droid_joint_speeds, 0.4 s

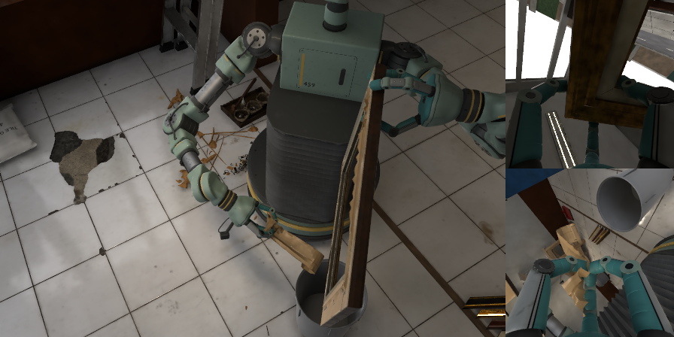R joints 43 38 -49 96 -99 66 -7, 514 -55 552, 11 86 -50, -91 -12 -40, 0, tips 0 -9 134, 5 3 134, -5 4 134. L joints 100 39 -44 76 -61 78 91, 501 118 1138, 4 -100 2, 58 1 -82, 76, tips 0 51 146, 33 -23 146, -43 -16 146. Torso joints 25. Camera 1131 64 1713, -57 -16 -81, -26 97 -1

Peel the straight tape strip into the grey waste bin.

[0.36, -0.47, -0.58, 0.06, -1.13, 0.31, 1.02, 0.83, 0.000, 0.000, 0.000, 0.000, 0.000, 0.000, 0.000, 0.000, 0.000, 0.02, 0.02, 0.00, -0.10, 0.01, 0.10, -0.08, 0.57, 0.000, 0.000, 0.000, 0.000, 0.000, 0.000, 0.000, 0.000, 0.000, 0.000]
